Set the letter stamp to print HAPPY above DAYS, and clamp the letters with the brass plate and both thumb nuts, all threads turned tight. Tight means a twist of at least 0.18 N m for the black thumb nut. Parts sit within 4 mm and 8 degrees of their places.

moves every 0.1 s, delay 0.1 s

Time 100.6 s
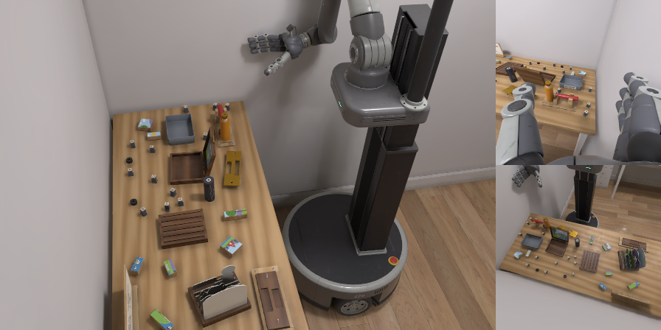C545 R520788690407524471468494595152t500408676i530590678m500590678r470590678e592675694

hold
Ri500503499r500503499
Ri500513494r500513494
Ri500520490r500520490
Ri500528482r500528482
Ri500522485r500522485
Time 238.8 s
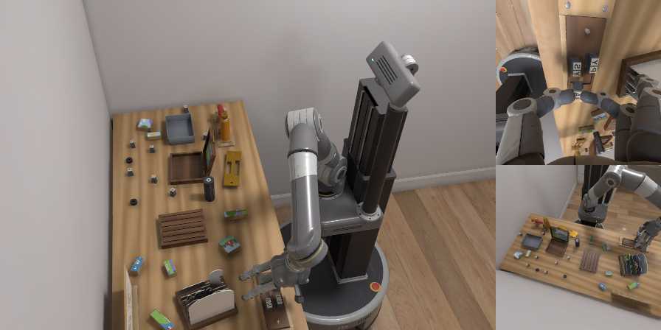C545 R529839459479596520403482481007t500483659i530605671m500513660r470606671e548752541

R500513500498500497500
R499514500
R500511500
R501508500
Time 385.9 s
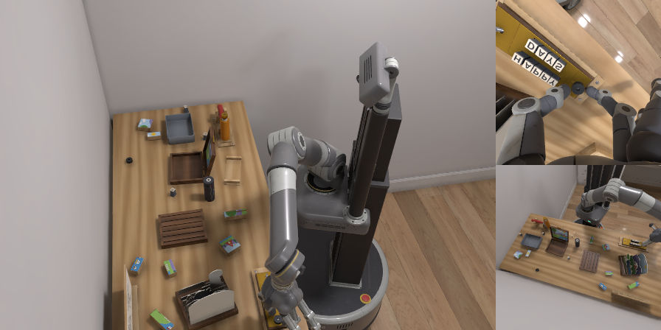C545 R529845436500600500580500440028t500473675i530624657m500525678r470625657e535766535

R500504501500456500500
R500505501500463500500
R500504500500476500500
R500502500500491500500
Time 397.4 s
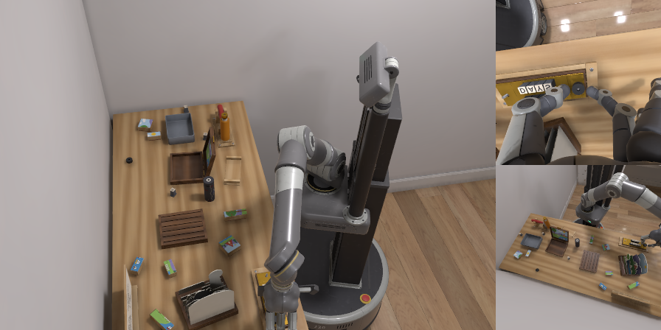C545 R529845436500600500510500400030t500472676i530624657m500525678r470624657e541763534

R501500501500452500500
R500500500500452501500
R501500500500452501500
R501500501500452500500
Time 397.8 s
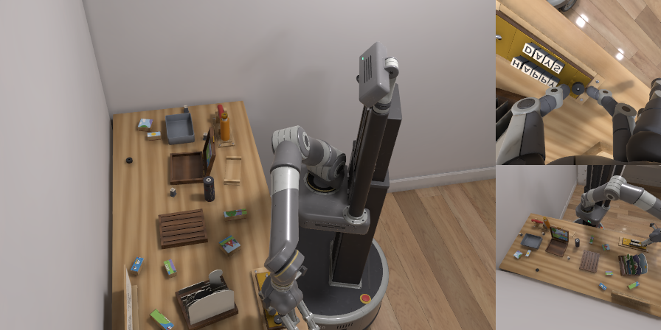C545 R529845436500600500575500434030t500472676i530624657m500525678r470624657e538765534

R500502501500452500500
R500504500500455500500
R500505500500463500500
R500505500500474500500
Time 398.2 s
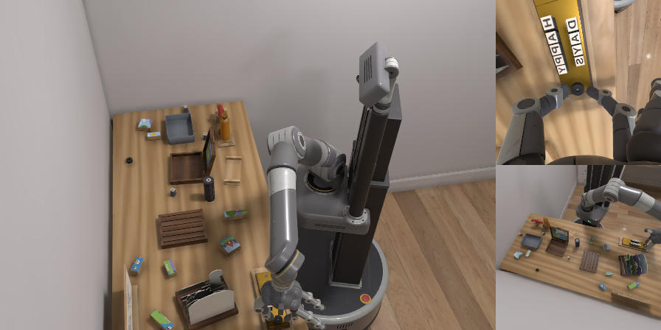C545 R529846437500600500600500500030t500472676i530624657m500525678r470624657e535766535

R500503500500487500500
hold
R500500501
hold
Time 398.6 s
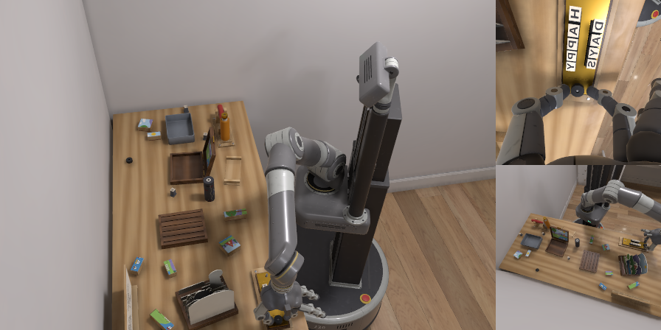C545 R529847437500600500597500525030t500472676i530624657m500525678r470624657e533767535

Rt500504500m500495500
hold
Rt500504500m500495500
Rt500499500m500495500
Rt500501500m500497499
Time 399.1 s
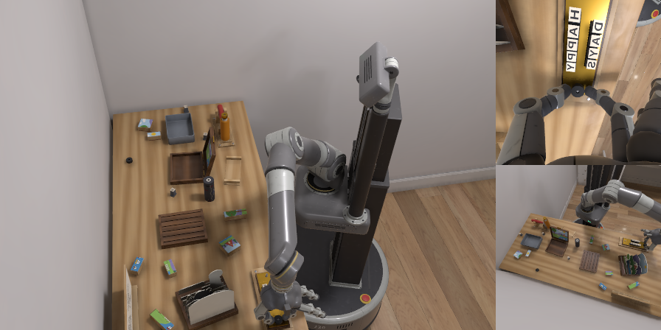C545 R529847437500600500597500525023t500474676i530624657m500521678r470624657e533767535

Rt500509497i500496504m500487495r500496504
Rt500517494i500493506m500477490r500493506
Rt500520492i500493506m500473487r500493506
R500500500500505500500t500518493i500492506r500492506
R500500500500516500500t500518493i500492506m500473488r500492506e500501499
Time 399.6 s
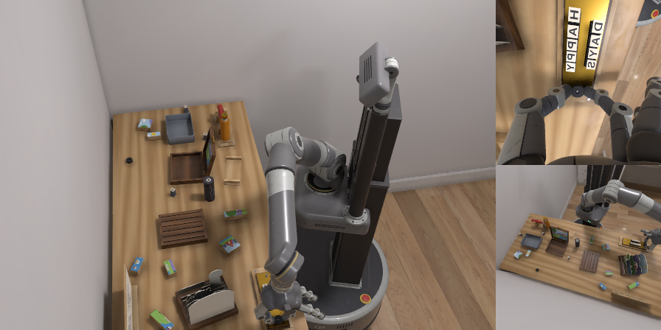C545 R529847437500600500597500525019t500476675i530619662m500519677r470619662e533767535

R500500500500527500500i500492506r500492506
R500499500500537500500i500492505r500492505
R500499500501539500500i500492505r500492505
R500500500500534500500i500492505r500492505
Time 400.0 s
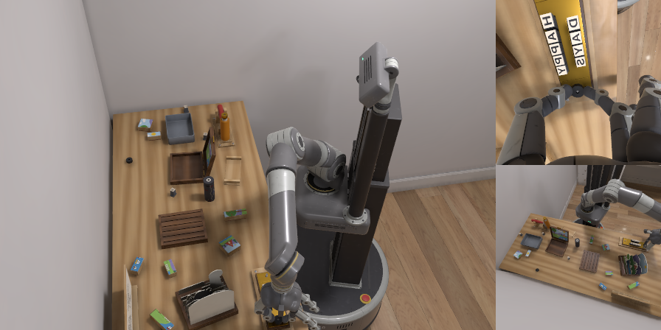C545 R529847437500600500599500486019t500477675i530610669m500519677r470610668e535767535

R500499500500525500500i500492505r500492505
R500499501500512500500r500493504
hold
hold
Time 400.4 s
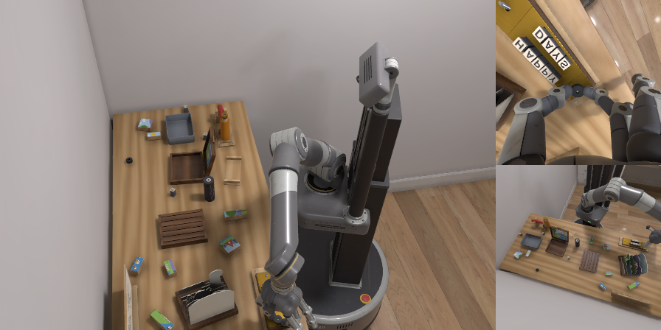C545 R529847436500600500587500450019t500477675i530601674m500519677r470601674e537766534

R500500500500510500500
R500500500500521500500r500498501
R500499501500529500500
R500499501500533500500
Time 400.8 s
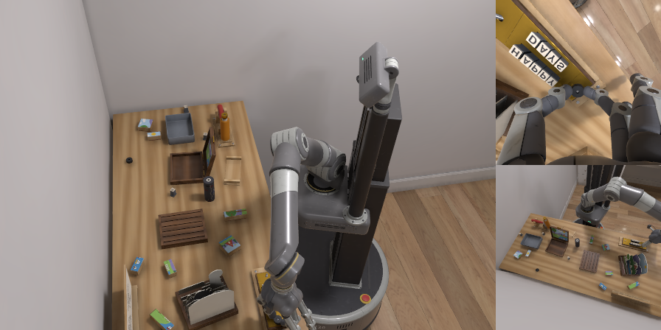C545 R529847436500600500578500437018t500477675i530599675m500519677r470598675e537766534

R499500500500529500500
R500499500500523500500
R500499501500513500500
hold
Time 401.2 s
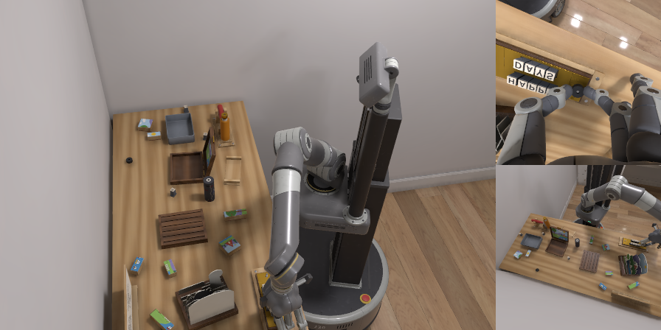C545 R529847436500600500544500410018t500477675i530599675m500519677r470597676e540765533

hold
R500500501500510500500
R500500501500521500500
R499500501500529500500e501499500
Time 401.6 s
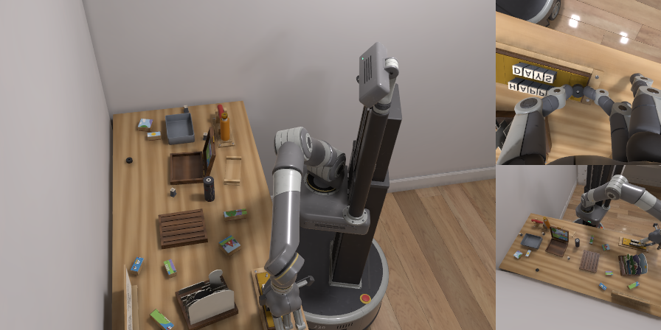C545 R529847436500600500535500406018t500478675i530599675m500519677r470597676e540764533

R499499501500533500500
R499500501500530500500
R500500501500523500500
R500500501500513500500
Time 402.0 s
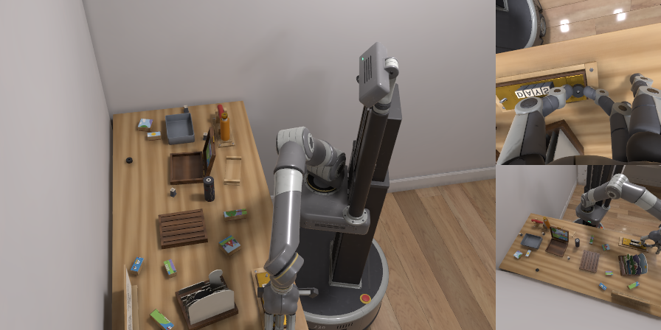C545 R529847436500600500491500400018t500478675i530599675m500519677r470597676e541764533

R500500501500505500500
hold
hold
R500500501500512500500
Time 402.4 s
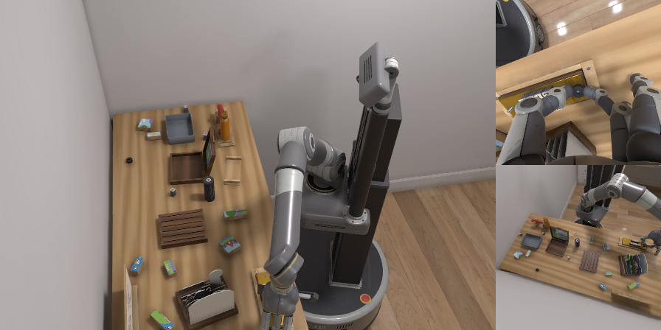C545 R529847436500600500480500402018t500478675i530599675m500519677r470597676e542764533

R500500501500525500500
R500499502500529500500
R499499502500527500500
R500499501501517500500
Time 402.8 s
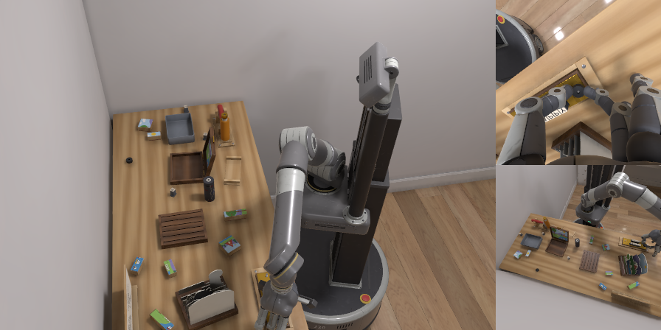C545 R529847436500600500453500412018t500478675i530599675m500519678r470597676e543763533

hold
R500499502500502500500
R500499502
hold
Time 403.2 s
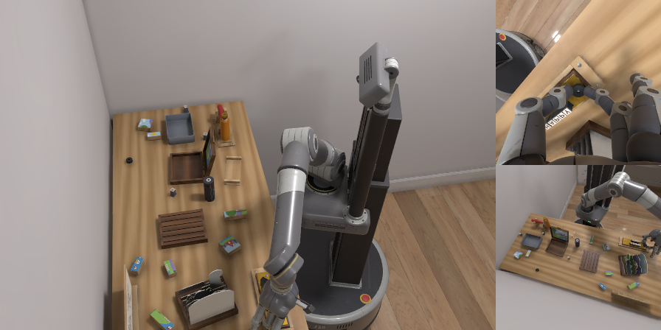C545 R529847436500600500441500419018t500478675i530599675m500520678r470597676e544763533

Rt500512496m500478491
Rt500504499m500492498
Rt500499500m500501500
Rt500498500m500502500
Rt500496500m500502500
Rt500495500m500503499
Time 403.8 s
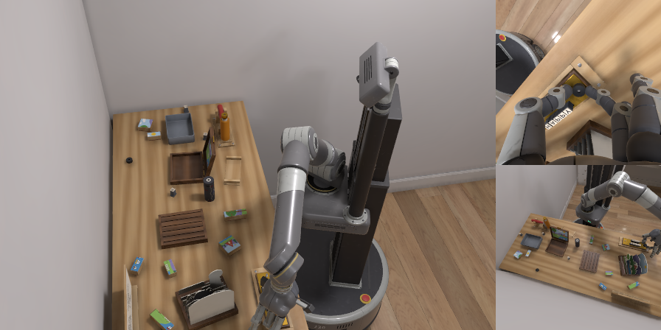C545 R529847436500600500440500420023t500476675i530599675m500523679r470597676e544763533

Rt500494500i500512492m500506499r500513492
Ri500518488m500506499r500517490
Rt500497501i500519487m500504500r500516490
Ri500515489r500516489
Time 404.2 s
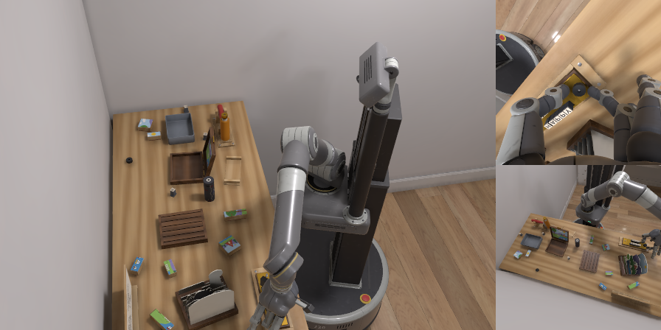C545 R529847437500600500440500420034t500471675i530612667m500528678r470610669e544763533

R501498500t500499501i500509493r500512491
R501490500i500505495m500499500
R500481500i500503497r500504496
R499477501r500502498
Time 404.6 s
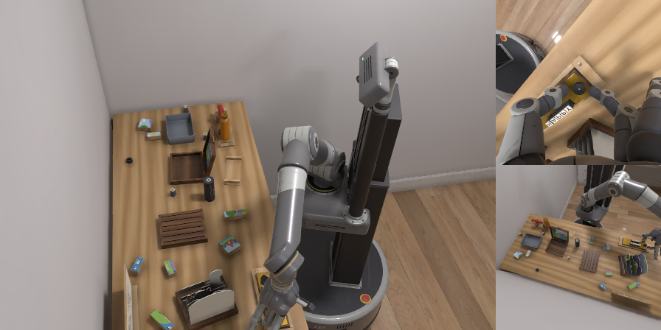C545 R529844436500600500440500420036t500470676i530623659m500529678r470622659e545762533

R497476504498501500500r500503497
R490473513492503502500r500505496
R482472524486506505500
R477478531482509506500r500503497
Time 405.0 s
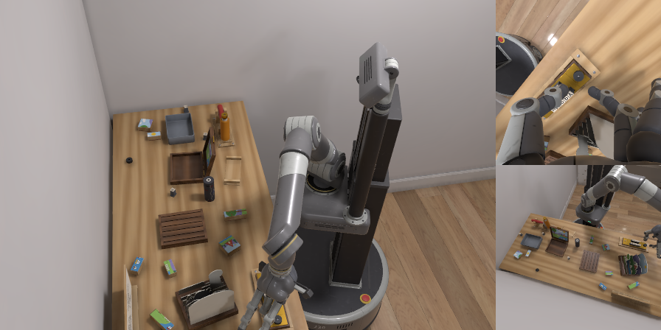C545 R526833440498600492438492422036t500470676i530624657m500528678r470623658e547757539

R475487534481511506500
R474492537481512506500
R471493540481513507500
R468495544481515507500
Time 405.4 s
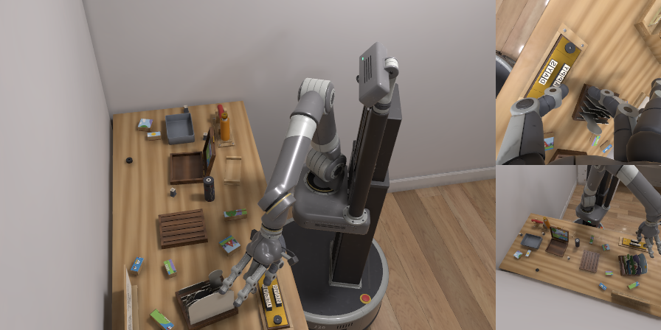C545 R514827455484592465428465440036t500470676i530624657m500528678r470625657e558742566

R466497547482517506500
R465498550484518506500
R464498550486518505500
R464499550487519504500
